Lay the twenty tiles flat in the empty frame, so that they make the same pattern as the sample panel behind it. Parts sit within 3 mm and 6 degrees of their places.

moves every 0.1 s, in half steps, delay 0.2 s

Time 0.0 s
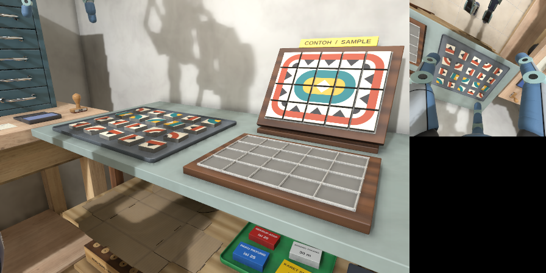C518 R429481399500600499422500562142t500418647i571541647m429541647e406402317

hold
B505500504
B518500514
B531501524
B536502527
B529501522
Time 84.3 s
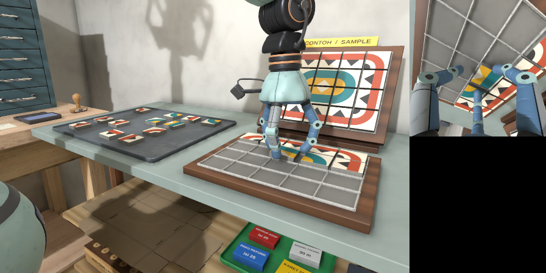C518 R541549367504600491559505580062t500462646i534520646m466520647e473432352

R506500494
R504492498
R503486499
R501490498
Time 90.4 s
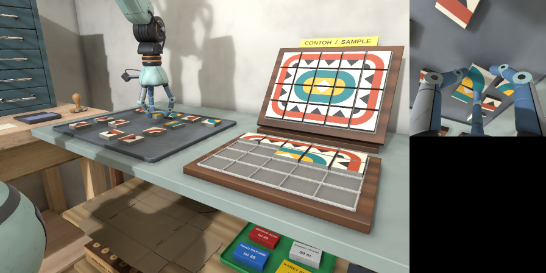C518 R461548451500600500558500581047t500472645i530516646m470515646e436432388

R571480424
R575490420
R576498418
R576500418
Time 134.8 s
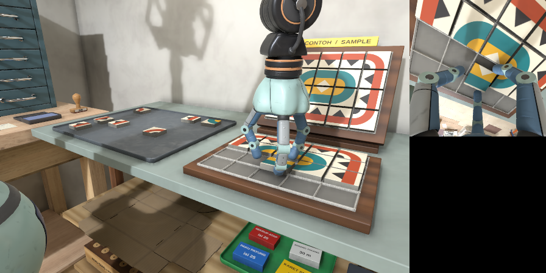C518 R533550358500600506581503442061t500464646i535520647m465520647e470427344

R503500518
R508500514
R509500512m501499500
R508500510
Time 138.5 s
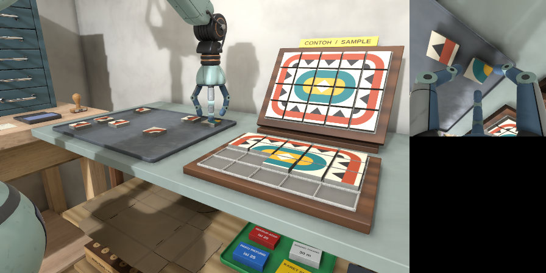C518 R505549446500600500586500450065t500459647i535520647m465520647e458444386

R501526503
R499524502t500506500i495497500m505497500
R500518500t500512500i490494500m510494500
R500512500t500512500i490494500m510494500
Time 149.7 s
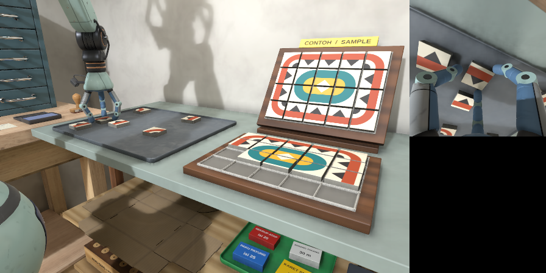C518 R413554459500600500566500575061t500462646i533519646m467519646e415433394

Rt500502499i494498498m506498498
Rt500510496i483491494m517491494
Rt500516493i473484488m528484488
R500502500t500519492i471484486m530484486
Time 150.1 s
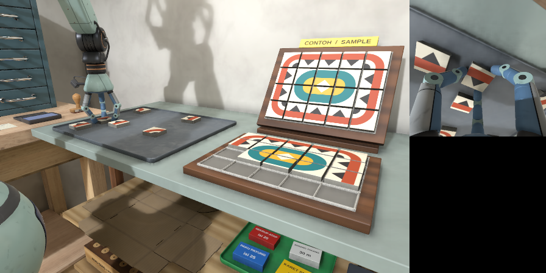C518 R413555459500600501566500575053t500470647i531518647m468518647e415434394

hold
Ri471487487
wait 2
R500496500
R500486500
R504468498
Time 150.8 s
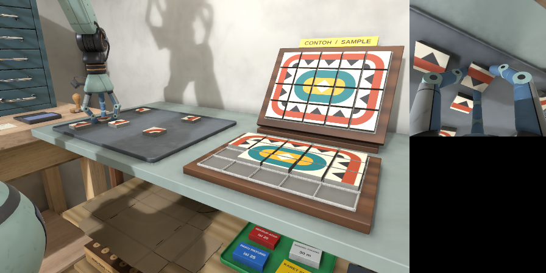C518 R413555459500600500566500575049t500470645i530516646m470516646e415434395

R511454490
R527450475499498502500
R547456458i470487487m529487487
R566470442
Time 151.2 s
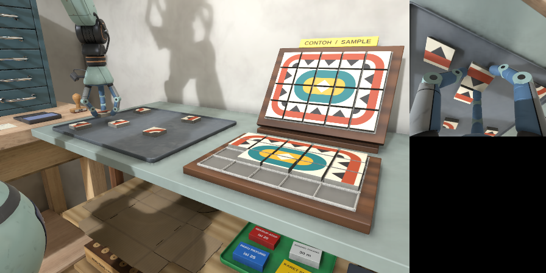C518 R414549459500600501566500575049t500470645i530516646m470516646e416430391

R578482431498498499500
R585490428
R586496426498498499500
R586500426
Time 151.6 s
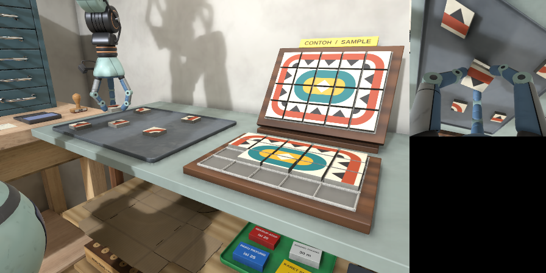C518 R430542445499600500564500577049t500471645i530516646m470516646e422422382

R587500424498498499500
R587500424
R587500424501498498500i470488487m530487487
R586500426
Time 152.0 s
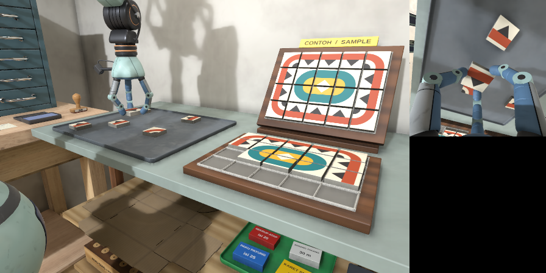C518 R449542429499600500563501577049t500471645i530516646m470516646e429417372

R584500425498498499500
R586500426
R586500426498498499500
R587502424
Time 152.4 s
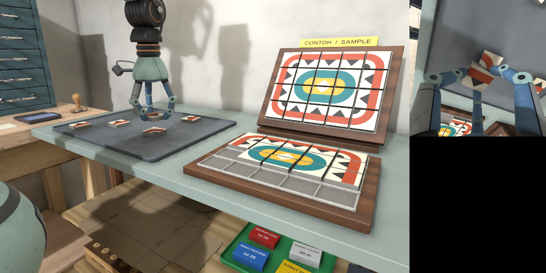C518 R465542415499600501562500578049t500471645i530516646m470516646e435415365

R587504424499498497500m531488486
R586506426
R586508426498498499500
R584510429
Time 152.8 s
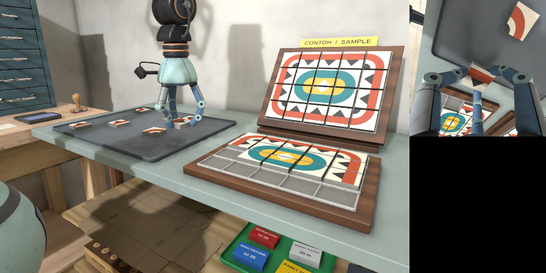C518 R487542397499600501561500579049t500471645i530516646m470516646e442415359

R580512432498498499500i469488486
R568512443
R552512454
R534510472
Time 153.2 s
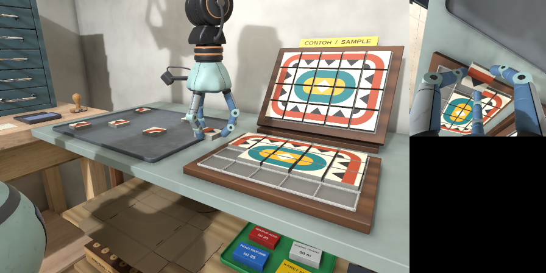C518 R504545383499600501560500580049t500471645i530516646m470517646e452417355

R519506484498498499500
R510504492
hold
Rt500516494i469489486m530488486
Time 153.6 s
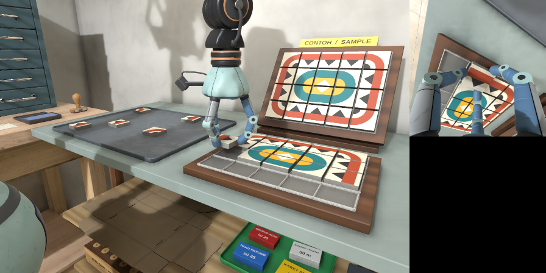C518 R511547377499600500559501580049t500471645i530517646m470517646e457420353

hold
hold
R500506500501500498500
R500514500
R500516500
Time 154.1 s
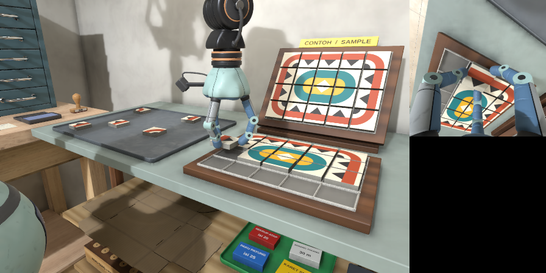C518 R511547377499600500559500581049t500471645i529517646m470517646e457420353

R499516502t500512496i477490491m523490491
R499512502t500504499i492497498m509497498
R500508500t500499500i501501500m499500500
Rt500497500i502502500m498502500
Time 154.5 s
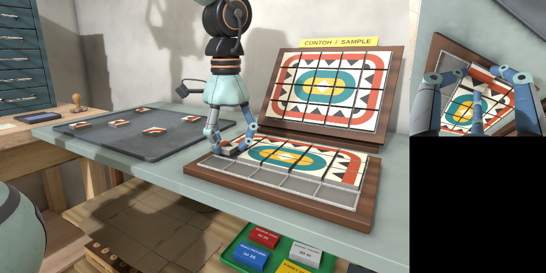C518 R511550377500600500559500581049t500471645i530517646m470517646e459421354

R498500499498502499500t500495500i504502500m496502500
R497490498489502495500
R494482494481500493500i502501500
R491486488487500494500t500497500i500501500m500501500
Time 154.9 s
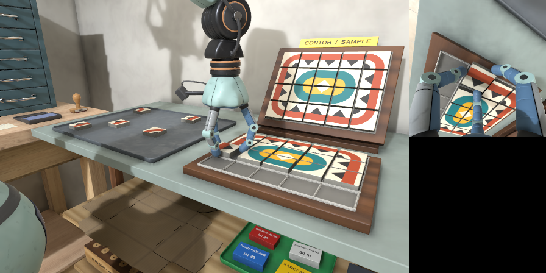C518 R511551377501600499560501580057t500467646i533519647m466519647e459422354

R491494480t500497501m501500500
R499500478t500497501
R510500483t500497501
R513500487i500499500
